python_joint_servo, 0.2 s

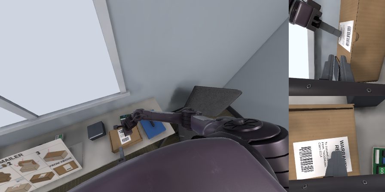R joints 30 22 -69 80 -41 -34 16, 417 29 106, 16 38 -91, 98 0 17, 0. L joints -21 14 -63 71 68 19 -60, 293 71 127, 98 -5 -18, -18 1 -98, 12. Torso joints 932. Base. Camera 122 -31 877, 57 -24 -79, -38 -92 0
right.servo_j([0.525, 0.391, -1.200, 1.397, -0.716, -0.597, 0.286])
right.gripper.move(0.000)
left.servo_j([-0.370, 0.236, -1.108, 1.241, 1.180, 0.334, -1.042])
left.gripper.move(0.012)
torso.move(0.932)
base.move(0.000, 0.000, 0.000)

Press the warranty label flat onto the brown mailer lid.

right.servo_j([0.498, 0.425, -1.206, 1.475, -0.706, -0.630, 0.304])
left.servo_j([-0.404, 0.498, -1.146, 1.482, 1.119, 0.300, -1.044])
